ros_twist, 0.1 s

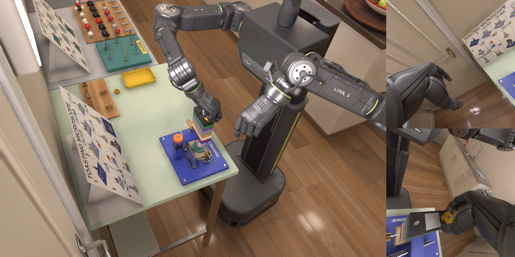R 419 71 248, 0 0 -100, -60 80 0, 30, tips 12 18 105, 20 60 105, 6 60 106, -8 34 55, -18 32 50. L 471 280 420, 0 0 -100, -100 4 0, 33, tips 13 -8 105, 12 -70 105, 5 -37 62, -9 -34 56, -18 -33 50. Base. Camera 926 606 1046, -41 -50 -76, -81 58 6

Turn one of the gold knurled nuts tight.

right_twist: {linear: {x: 0.000, y: 0.000, z: 0.000}, angular: {x: 0.00, y: 0.00, z: 0.00}}
right_gripper: {position: 0.026}
right_thumb: {thumb_x: -0.001, thumb_y: 0.029, thumb_z: 0.000}
right_index: {index_x: 0.000, index_y: -0.035, index_z: 0.000}
right_middle: {middle_x: 0.000, middle_y: -0.030, middle_z: 0.000}
right_ring: {ring_x: 0.000, ring_y: 0.000, ring_z: 0.000}
right_little: {little_x: 0.000, little_y: 0.000, little_z: 0.000}
left_twist: {linear: {x: 0.000, y: 0.000, z: 0.000}, angular: {x: 0.00, y: 0.00, z: 0.00}}
left_gripper: {position: 0.033}
left_thumb: {thumb_x: 0.000, thumb_y: 0.000, thumb_z: 0.000}
left_index: {index_x: 0.000, index_y: 0.000, index_z: 0.000}
left_middle: {middle_x: 0.000, middle_y: 0.000, middle_z: 0.000}
left_ring: {ring_x: 0.000, ring_y: 0.000, ring_z: 0.000}
left_little: {little_x: 0.000, little_y: 0.000, little_z: 0.000}
cmd_vel: {linear: {x: 0.000, y: 0.000}, angular: {z: 0.00}}
